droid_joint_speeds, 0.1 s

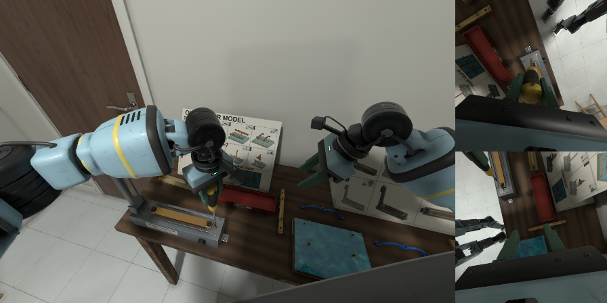R joints 42 59 -18 125 -95 92 -15, 391 -275 271, 22 41 -89, 89 -46 0, 50. L joints 95 10 -86 94 -94 93 -68, 403 -26 232, -1 -1 -100, -46 89 0, 33. Torso joints 509. Base. Head -10 41. Camera 108 -15 642, 74 -14 -66, -18 -98 0

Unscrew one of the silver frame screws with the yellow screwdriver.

[0.00, 0.00, 0.00, 0.00, 0.00, 0.00, 0.00, 0.54, 0.03, -0.02, -0.05, -0.02, 0.03, -0.03, -2.10, 1.00, 0.000, 0.000, 0.000, 0.00, 0.00, 0.00]
